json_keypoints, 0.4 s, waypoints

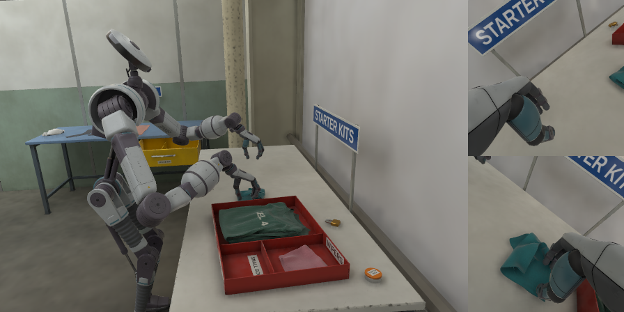R 620 -97 831, 4 1 -100, 99 15 4, 46, tips 21 24 153, 30 92 154, 6 91 154. L 689 271 931, 1 -1 -100, -99 15 -1, 40, tips 21 -28 153, 30 -88 155, 6 -88 155. Base. Camera 533 -1687 1539, 2 96 -29, 100 -3 -4
{"right": {"points": [615.9, -97.5, 950.4, 587.6, -101.8, 829.2, 653.2, -91.6, 831.8], "thumb": [21.4, 24.5, 153.2], "index": [30.2, 91.6, 154.4], "middle": [5.8, 91.0, 154.3]}, "left": {"points": [688.1, 272.1, 1050.8, 659.2, 276.0, 930.6, 718.3, 266.9, 931.0], "thumb": [20.8, -27.8, 153.2], "index": [30.0, -88.0, 154.6], "middle": [5.6, -88.2, 154.7]}, "base": [0.0, 0.0, 0.000]}

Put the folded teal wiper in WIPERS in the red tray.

{"right": {"points": [615.7, -97.6, 941.8, 587.4, -101.8, 820.6, 653.1, -91.7, 823.2], "thumb": [21.6, 24.6, 153.2], "index": [30.2, 91.4, 154.4], "middle": [5.8, 91.1, 154.3]}, "left": {"points": [688.1, 272.1, 1050.7, 659.0, 276.0, 930.5, 718.5, 266.9, 930.9], "thumb": [21.0, -27.6, 153.2], "index": [30.0, -88.6, 154.6], "middle": [5.6, -88.2, 154.6]}, "base": [0.1, -0.1, 0.000]}
